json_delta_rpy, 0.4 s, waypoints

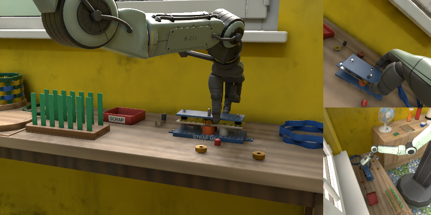R 593 -411 67, 4 3 -100, 96 -27 3, 50, tips 20 21 149, 31 90 150, 8 90 149, -13 51 67. Camera -351 -340 304, 97 9 -23, 9 -100 0

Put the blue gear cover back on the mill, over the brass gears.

{"arm": {"position": {"x": -1.1, "y": -0.1, "z": -1.5}, "rotation": {"roll": 0.0, "pitch": -0.1, "yaw": 0.5}, "grip": 0.30, "thumb": {"thumb_x": 2.9, "thumb_y": 38.5, "thumb_z": -10.3}, "index": {"index_x": -1.7, "index_y": -19.2, "index_z": -4.1}, "middle": {"middle_x": -0.6, "middle_y": -19.0, "middle_z": -5.9}, "ring": {"ring_x": 0.0, "ring_y": -0.8, "ring_z": 0.5}}}
